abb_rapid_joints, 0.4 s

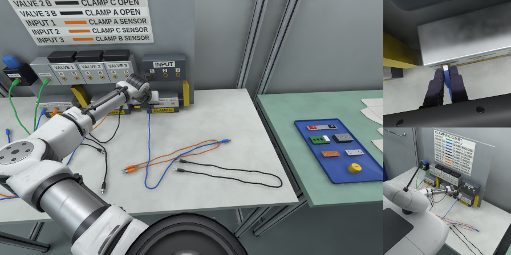R joints -62 92 97 93 -73 -58 -37, 881 147 68, 52 0 -86, 0 -100 0, 13. Torso joints 664. Base. Head -4 48. Camera 249 -5 604, 67 -5 -74, -7 -100 0
MoveAbsJ [-61.9,91.6,96.5,93.1,-72.6,-57.6,-37.5], vmax, fine, tool0;
g_MoveTo 12.5;
Set_torso [664.1];
Set_base [0.0,0.0,0.0];
Set_head [-4.0,48.0];

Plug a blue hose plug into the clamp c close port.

MoveAbsJ [-61.8,91.7,96.5,93.2,-72.9,-58.0,-37.4], vmax, fine, tool0;
g_MoveTo 30.9;
Set_base [-0.2,0.0,0.0];
